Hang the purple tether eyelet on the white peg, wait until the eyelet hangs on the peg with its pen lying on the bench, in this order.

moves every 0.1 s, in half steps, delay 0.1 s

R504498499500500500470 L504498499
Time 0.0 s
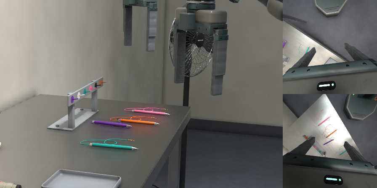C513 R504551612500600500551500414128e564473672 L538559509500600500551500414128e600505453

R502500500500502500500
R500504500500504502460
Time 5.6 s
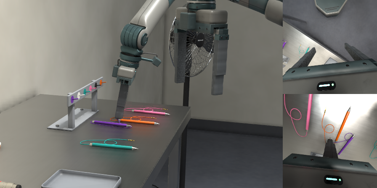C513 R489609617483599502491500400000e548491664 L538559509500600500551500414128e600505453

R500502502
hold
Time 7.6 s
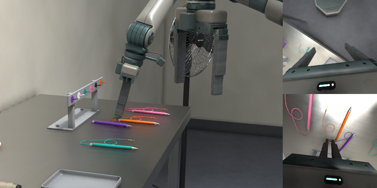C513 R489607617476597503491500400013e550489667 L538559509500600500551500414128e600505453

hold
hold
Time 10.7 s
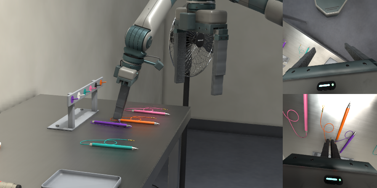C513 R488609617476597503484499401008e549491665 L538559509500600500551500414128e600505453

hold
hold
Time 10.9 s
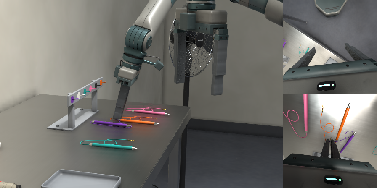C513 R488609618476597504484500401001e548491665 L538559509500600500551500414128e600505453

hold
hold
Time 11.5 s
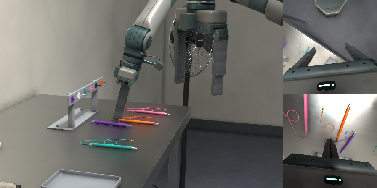C513 R488610617476597504484500401002e548491665 L538559509500600500551500414128e600505453

R504490499502500502500
R503480495504494501500
R503466493510488499500
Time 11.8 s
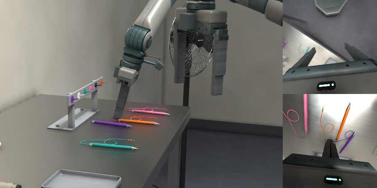C513 R488609617476597504484500401002e549490664 L538559509500600500551500414128e600505453

R500456488516480496500
R496452484523472495500
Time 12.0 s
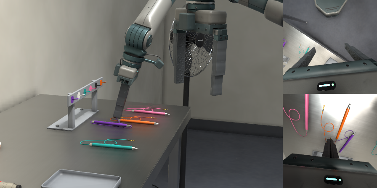C513 R487606617477597506489504401002e548488663 L538559509500600500551500414128e600505453

R491454481527466494500
R489458479531462493500
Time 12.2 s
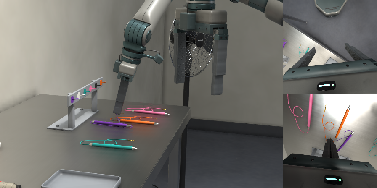C513 R487603615477597510496510401002e547484658 L538559509500600500551500414128e600505453

R489464479533460493500
R491470481533460493500
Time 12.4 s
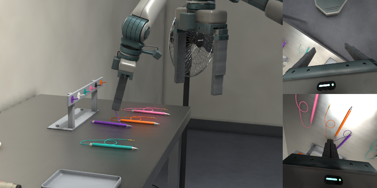C513 R486599614478596516508518402002e545481651 L538559509500600500551500414128e600505453

R493478481531460493500
R495484482531460493500
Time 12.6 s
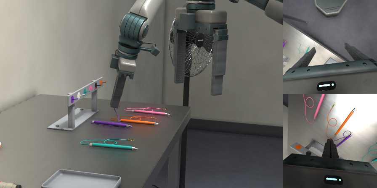C513 R485597612477595523519528406002e543478645 L538559509500600500551500414128e600505453

R495488482532460495500e475504443
R495490482532460495500e476510449
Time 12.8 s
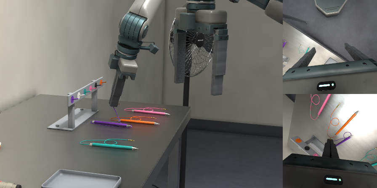C513 R484596611476593529531535412002e542477640 L538559509500600500551500414128e600505453

R495492482531460493500e477516453
R495492481531460493500e477520457
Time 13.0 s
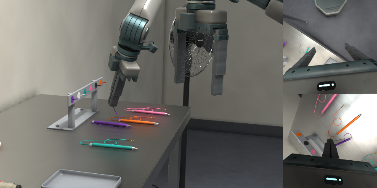C513 R483595609473590536544544422002e540478636 L538559509500600500551500414128e600505453

R495490481533460493500e476526461
R495490481532460495500e477528467
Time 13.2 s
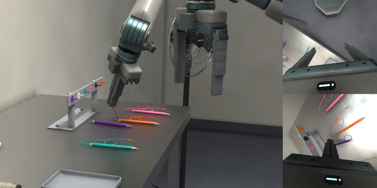C513 R483595608471587539551549429002e538480633 L538559509500600500551500414128e600505453

R493490481532460495500e480520461
R493490481531460493500e482520462
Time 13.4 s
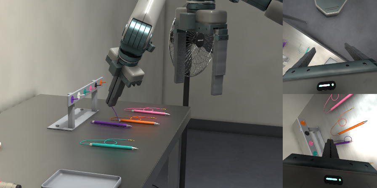C513 R482594606468584544560554441002e537481631 L538559509500600500551500414128e600505453

R495490479533460493500e482522462
R495488479533460493500e484518462
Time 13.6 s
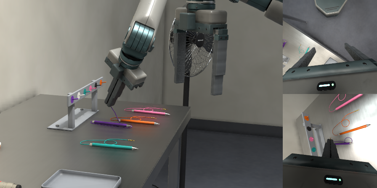C513 R481594604464580548567558454002e536483628 L538559509500600500551500414128e600505453

R495490479532460495500e483524468
R493488481532460495500e485520468
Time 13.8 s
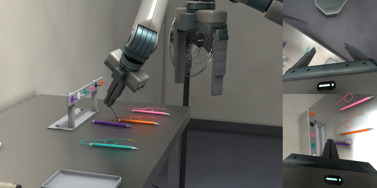C513 R481593603460576551573560468002e534484625 L538559509500600500551500414128e600505453

R493490483531460493500e486524474
R493490483531460493500e487526480
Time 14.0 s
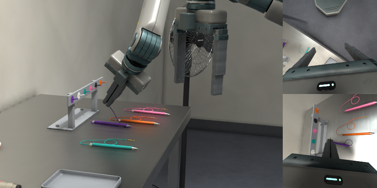C513 R480592601455572553577561482002e533486623 L538559509500600500551500414128e600505453

R496492484531460493500e489522479
R496492486532460495500e492512475
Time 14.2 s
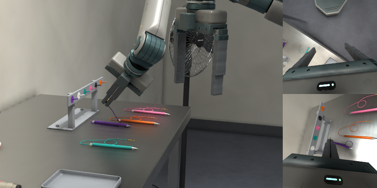C513 R479592599449567554580560500002e533487622 L538559509500600500551500414128e600505453

R495492491534460495500e491518483
R495494491533460493500e492520489
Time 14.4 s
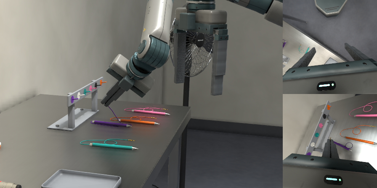C513 R479591599445564553580559512002e532488620 L538559509500600500551500414128e600505453

R494494489531460493500e493518491
R494494489531460493500e493516493
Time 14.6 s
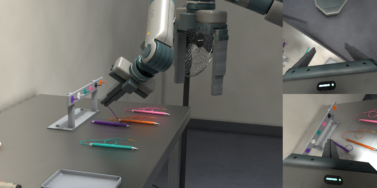C513 R478591598439559552579554530002e532490620 L538559509500600500551500414128e600505453

R496492488531460493500e493518497
R496494488531460493500e495514495
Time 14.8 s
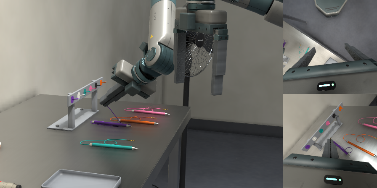C513 R477591597435557551576550541002e531490620 L538559509500600500551500414128e600505453

R496494488531460493500e497510496
R494494487532460495500e496514503
